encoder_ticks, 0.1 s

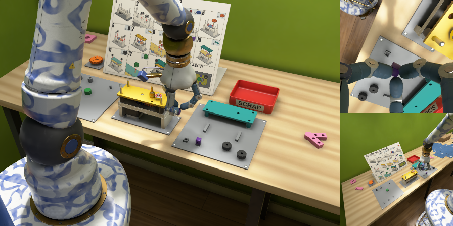R joints 19 16 -4 124 2 40 -17, 399 -140 100, 1 0 -100, 99 -12 1, 10, tips 0 -15 132, 11 6 133, -11 6 132. Torso joints 503. Base. Camera -343 -363 694, 75 25 -62, 31 -95 -1
2265,2225,2004,3457,2068,2501,1854,10,0,-15,132,11,6,133,-11,6,132,503,0,0,2048

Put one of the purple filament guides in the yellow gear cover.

2207,2185,2021,3430,2058,2570,1935,0,0,-7,128,1,0,125,0,0,125,503,0,0,2048
